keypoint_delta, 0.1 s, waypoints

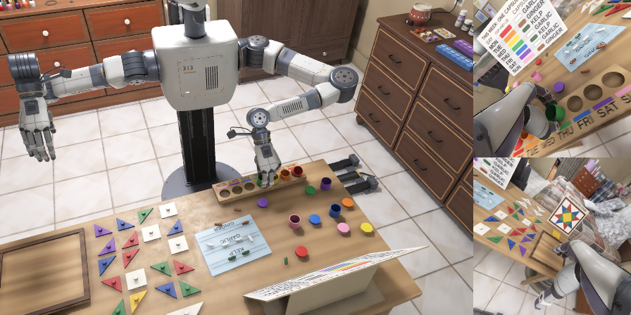R -530 746 799, 0 100 0, 27 0 -96, 96, tips 15 -12 123, 21 106 124, 4 106 125, -13 107 122, -28 104 102. L 104 985 873, 0 100 0, -35 0 94, 28, tips 14 -25 124, 23 -69 125, 6 -67 125, -10 -43 56, -22 -42 51. Base. Camera 1025, 1 71 71, 100 -1 0

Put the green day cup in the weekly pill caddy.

R499501499501499501501500501 L498505501506499485496499512t505478493i498513496m500509497r500500500l501502502 B500500499
